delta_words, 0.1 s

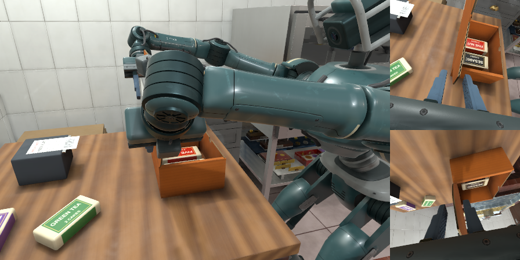R -148 213 733, 18 70 -69, 97 1 26, 30. L -61 213 409, -19 69 70, 97 1 25, 30. Base. Camera 385, 0 41 91, 100 0 0

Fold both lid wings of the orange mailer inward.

R right 3 down 11 near 11 tipright 1 L left 3 down 10 away 12 tipaway 0 B500500500
